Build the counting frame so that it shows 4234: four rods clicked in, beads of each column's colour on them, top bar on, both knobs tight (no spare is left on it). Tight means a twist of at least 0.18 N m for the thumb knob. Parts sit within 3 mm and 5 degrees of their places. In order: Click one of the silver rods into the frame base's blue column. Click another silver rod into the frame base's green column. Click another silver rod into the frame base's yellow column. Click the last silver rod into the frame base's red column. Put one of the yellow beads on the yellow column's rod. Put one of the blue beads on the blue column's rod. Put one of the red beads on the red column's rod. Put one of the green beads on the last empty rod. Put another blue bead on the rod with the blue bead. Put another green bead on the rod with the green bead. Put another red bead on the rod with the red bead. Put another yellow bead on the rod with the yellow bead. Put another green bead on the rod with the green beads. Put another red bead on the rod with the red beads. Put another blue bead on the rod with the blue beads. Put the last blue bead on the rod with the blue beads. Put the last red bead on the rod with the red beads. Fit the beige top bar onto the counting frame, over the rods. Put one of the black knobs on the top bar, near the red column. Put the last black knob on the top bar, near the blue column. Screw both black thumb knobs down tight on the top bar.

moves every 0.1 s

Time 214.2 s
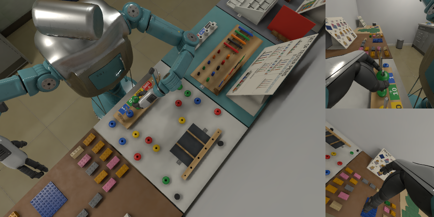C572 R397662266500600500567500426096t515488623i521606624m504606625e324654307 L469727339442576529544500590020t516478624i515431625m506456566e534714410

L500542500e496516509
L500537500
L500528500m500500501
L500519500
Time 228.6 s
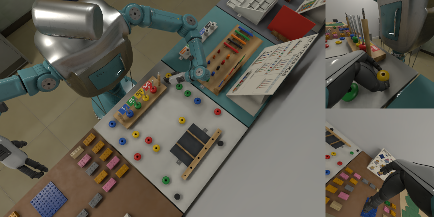C572 R397662266500600500567500426096t515488623i521606624m504606625e324654307 L512758387465577554584500555022t516479624i515428626m506456574e535716440

Lt500496500i500506500
Li500503500
Li500504499
Lt500493499i501508498m500500498
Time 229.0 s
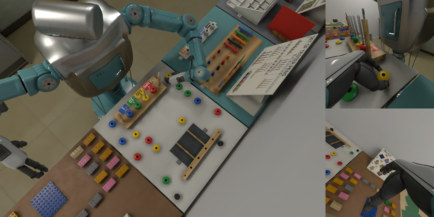C572 R397662266500600500567500426096t515488623i521606624m504606625e324654307 L512758387465577554584500555019t516478625i515431626m506456574e535716440

L500499500t500490498i501511497m500500497
L500494500m500500497
L500486499t501488497i501511497m500500497
L500477497500499500500m500500497
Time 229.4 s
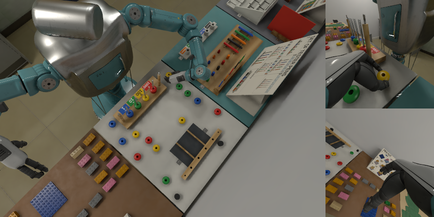C572 R397662266500600500567500426096t515488623i521606624m504606625e324654307 L512754386465577554583500555018t515477624i515432625m507456570e536716440

L500469493m500500497
L501464484501499500500
L501461473501498501500m500500497e506488475
L500461467500498501500
